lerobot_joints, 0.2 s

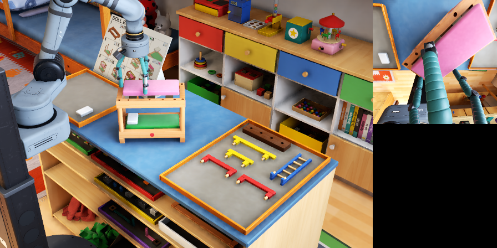R joints -32 65 12 108 -19 70 -98, 457 -85 224, 1 1 -100, 71 -71 0, 109. Torso joints 736. Base. Camera -576 -1314 1106, 61 57 -55, 69 -73 1
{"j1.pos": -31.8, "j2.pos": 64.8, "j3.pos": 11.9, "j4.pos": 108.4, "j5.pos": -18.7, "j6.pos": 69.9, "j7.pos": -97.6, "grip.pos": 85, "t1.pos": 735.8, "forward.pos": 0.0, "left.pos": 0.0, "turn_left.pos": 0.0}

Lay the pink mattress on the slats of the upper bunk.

{"j1.pos": -32.1, "j2.pos": 65.1, "j3.pos": 12.4, "j4.pos": 109.2, "j5.pos": -18.2, "j6.pos": 68.3, "j7.pos": -97.3, "grip.pos": 77, "t1.pos": 735.8, "forward.pos": 0.0, "left.pos": -0.1, "turn_left.pos": 0.0}
